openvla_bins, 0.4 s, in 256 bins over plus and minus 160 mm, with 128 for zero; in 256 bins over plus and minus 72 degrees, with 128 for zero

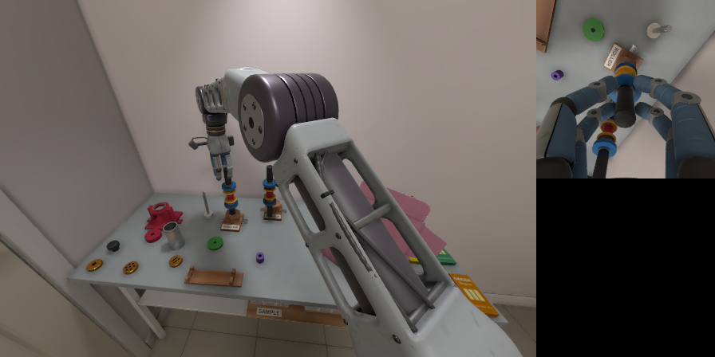R -168 -18 670, 0 86 51, -44 -46 77, 18, tips 18 -17 147, 18 17 147, -18 19 147, -18 -21 147. Base. Camera 1360, 0 -85 -52

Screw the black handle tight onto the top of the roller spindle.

127 126 131 128 153 144 0 128 140 122 128 111 120 128 112 120 128 146 120 128 128 128
